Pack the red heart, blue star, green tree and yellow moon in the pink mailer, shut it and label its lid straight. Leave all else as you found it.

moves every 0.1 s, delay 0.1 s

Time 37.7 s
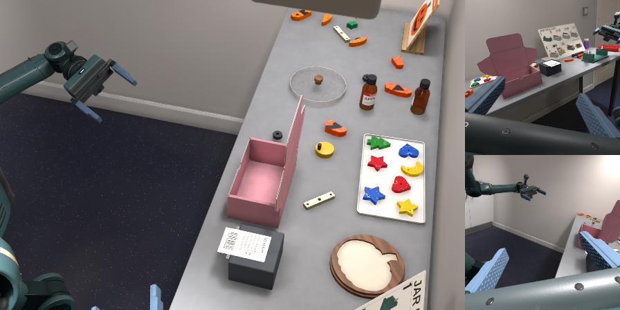C545 R455744394491507599589457511110e391762322 L436743526573507432435538434110e334753524

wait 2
L501501500501500500500
L503503500503499500500
L505505500505499501500
L507507500507498501500
L509509501508498501500
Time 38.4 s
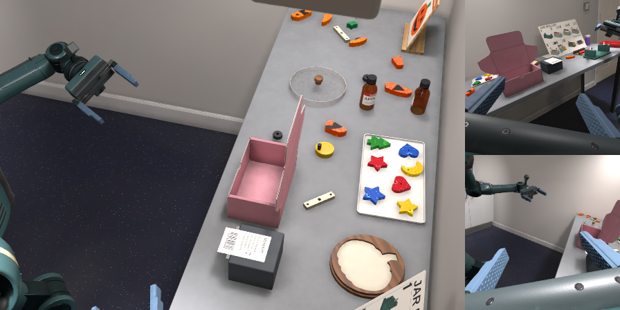C545 R455744394491507599589457511110e391762322 L437744526573510433435540435110e334753525

L511511501510498501500
L513512502512497501500
L513513502515496501500
L514514504517496500500e506500502
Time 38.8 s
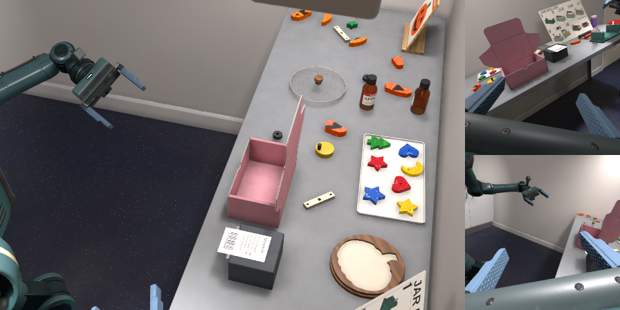C545 R455744394491507599589457511110e391762322 L441748527575520437437548439110e336752526

L516514506519497499500
L517513507520497499500
L517511509522496499500
L518509511525496498500
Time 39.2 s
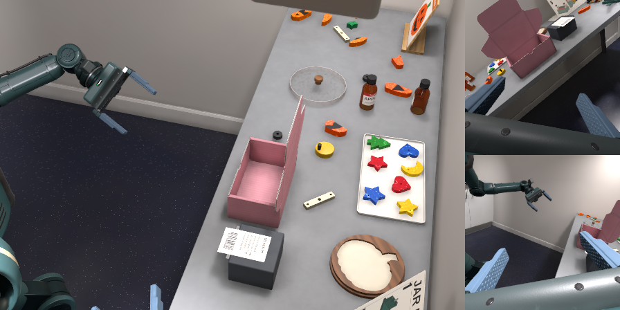C545 R455744394491507599589457511110e391762322 L448754529578535448440563451110e339752527

L519507512527497496500
L519503513529498495500
L519498514530498495500
L520493514532499493500
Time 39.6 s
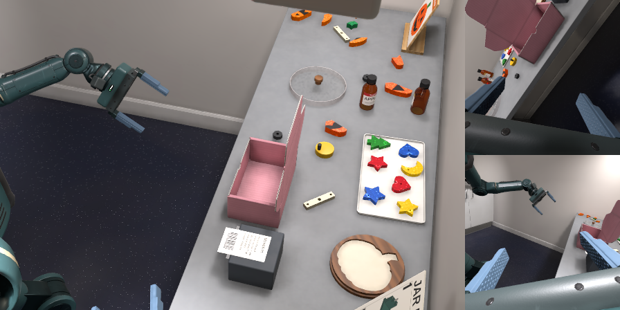C545 R455744394491507599589457511110e391762322 L457758534583548471446582481110e342750529

L521488513534500492500e508494506
L521483511536501491500e508492507
L520476508537502490500e507492506
L520471504538503488500e508492506
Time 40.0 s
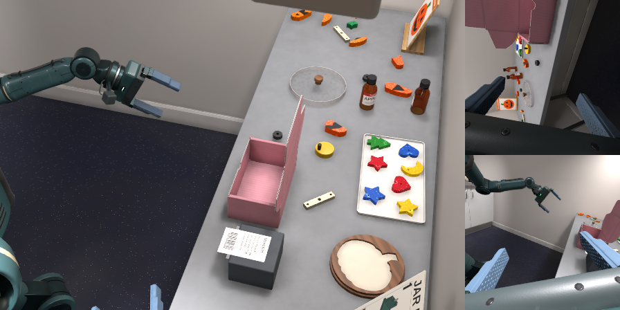C545 R455744394491507599589457511110e391762322 L466753540588546496456586526110e346747532

L519465499539504487500e508493506
L517462492540505487500e508493505
L515458485541507486500e508492505
L513456478542508485500e508491506
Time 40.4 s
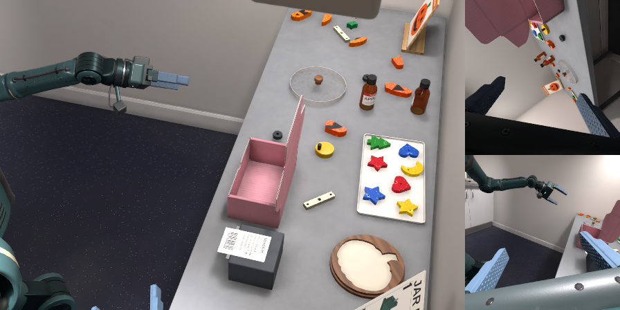C545 R455744394491507599590457511110e391762322 L474740540595529511472567569110e350744534

L510456472542508485500e508491506
L507456467542509484500e507491505
L502457464542510482500e506491505
L498460461542511482500e505491505
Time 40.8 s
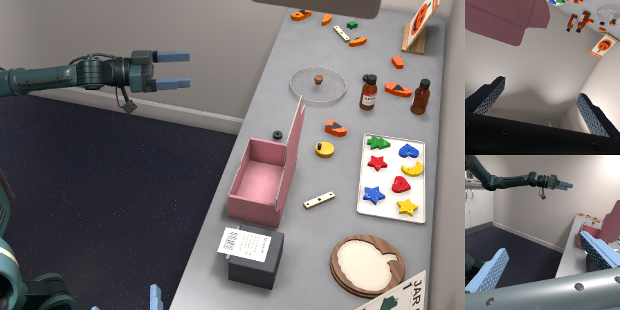C545 R455744394491507599589457511110e391762322 L480721529600499508492515599110e353740537

L495465460542511482500e504491505
L492472462542512483500
L489482464542512485500
L488492468542512487500e502494503
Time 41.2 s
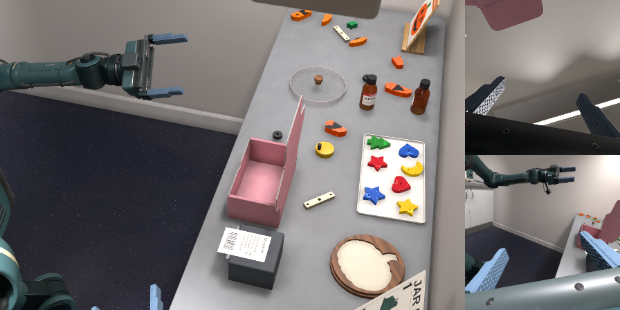C545 R455744394491507599589457511110e391762322 L478703510594474477505445583110e355735539

L488503473542512490500e502495502
L489514480542512494500e502494503
L490524487541511498500e502493503
L490531493540509501500e501493503
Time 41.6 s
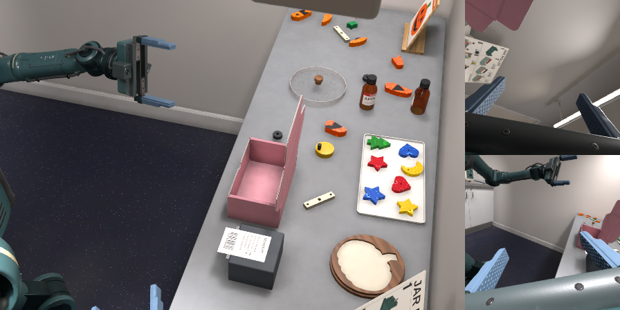C545 R455744394491507599589457511110e391762322 L473703498583485446504406533110e356732541

L491536501539507504500e502494502
L491538509537506506500e503494502
L491537515535504508500e503494502
L491535521534502510500e504495502
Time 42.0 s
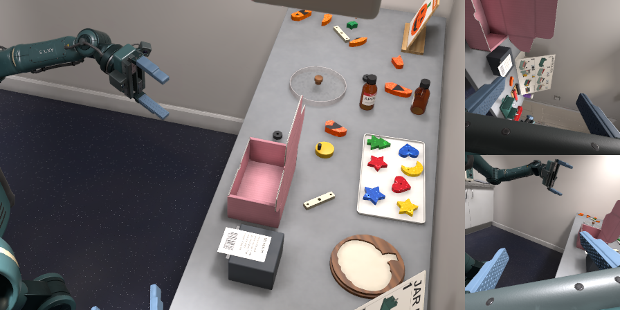C545 R455744394491507599589457511110e391761322 L469718498575524439509404473110e357729542

L490531526532500510500e504494502
L490528530530499510500e503494502
L489522532528497510500e503494502
L489517533525495510500e503494502
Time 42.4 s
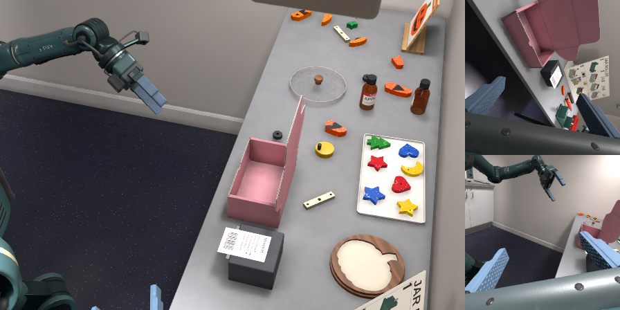C545 R455744394491507599590457511110e391762322 L465731507569557456520426436110e358727543

L489511534523494509500e503496501
L489507534521494508500e503495501
L490503532519493507500e503495501
L489500529517493507500e503496501
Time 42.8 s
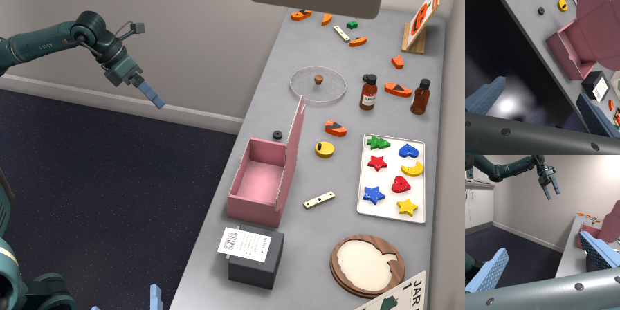C545 R455744394491507599589457511110e391762322 L459738524560579490535462414110e359725543

L489498526515493506500e502497501
L490496524513493505500e502497501
L492496521511494504500e501497501
L493496517509495503500e502498500
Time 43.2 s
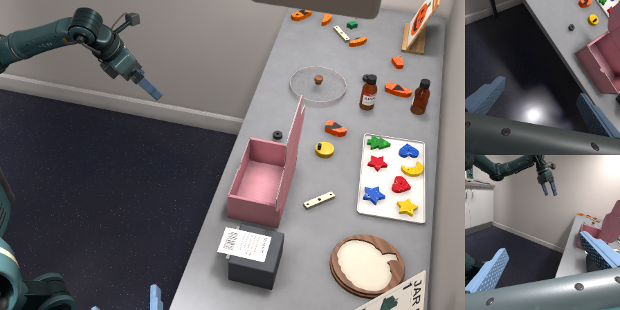C545 R455744394491507599589457511110e391762322 L455737536553584515547486413110e360723544

L493496513507496502500e501499500
L495497509505497502500
L497497506504497501500
L499499503
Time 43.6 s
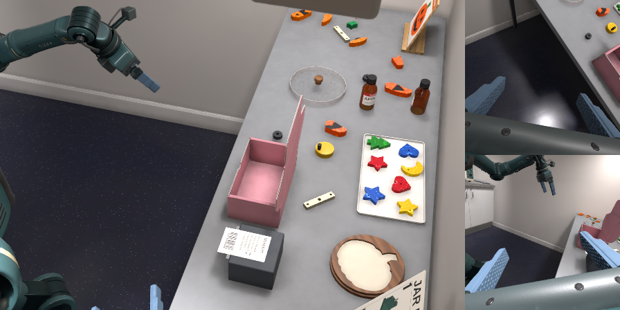C545 R455744394491507599589457511110e391762322 L452736542549583527552497415110e360723544

L499500501
hold
hold
hold
